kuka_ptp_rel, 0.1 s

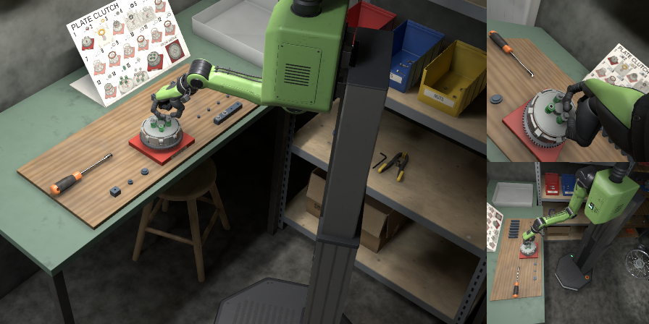R joints -5 11 106 -65 18, 459 -235 967, 0 0 -100, 97 -24 0, 0, tips 9 35 106, 27 55 108, 7 45 70, -10 42 62. Torso joints 931. Base. Camera -66 1304 2317, 13 -71 -69, -98 -21 4

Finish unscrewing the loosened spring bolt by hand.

PTP_REL {A1 0.02, A2 0.01, A3 -0.05, A4 0.02, A5 0.01}
GRIP(3.6)
SET_thumb({thumb_x 3.2, thumb_y -1.1, thumb_z -0.2})
SET_index({index_x -3.8, index_y 0.9, index_z -0.1})
